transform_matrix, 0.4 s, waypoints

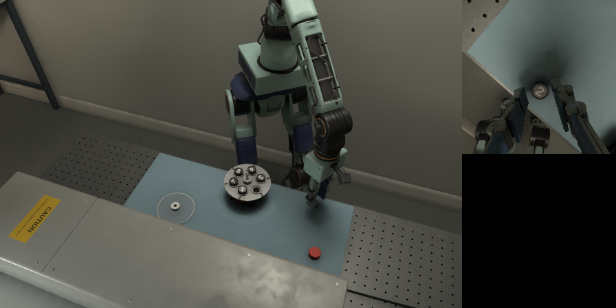R 552 -79 47, 0 1 -100, 38 -92 0, 35. Camera 1124 -484 941, -66 18 -73, 29 96 -2
matrix: 0.924 0.382 0.003 0.552 0.382 -0.924 0.006 -0.079 0.005 -0.005 -1.000 0.047; gripper: 0.035

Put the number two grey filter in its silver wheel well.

matrix: 0.924 0.383 0.004 0.553 0.383 -0.924 0.004 -0.079 0.005 -0.003 -1.000 0.028; gripper: 0.014
